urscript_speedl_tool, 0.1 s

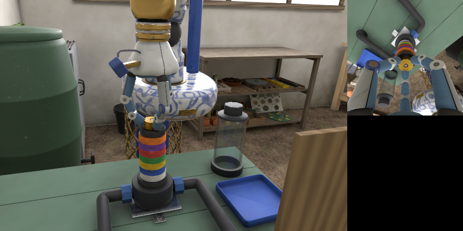R -35 196 472, 0 100 0, -48 0 88, 25, tips 0 -19 145, 19 11 145, -18 11 146. Base. Camera 386, 1 37 93, 100 -3 0

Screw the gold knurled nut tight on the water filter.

speedl(in_tool([0.001, 0.000, -0.009, -0.02, -0.04, 0.65]), a=5)
rq_move(202)
set_thumb([0.000, 0.000, 0.000])
set_index([0.000, 0.000, 0.000])
set_middle([0.000, 0.000, 0.000])
set_base([0.000, 0.000, 0.00])
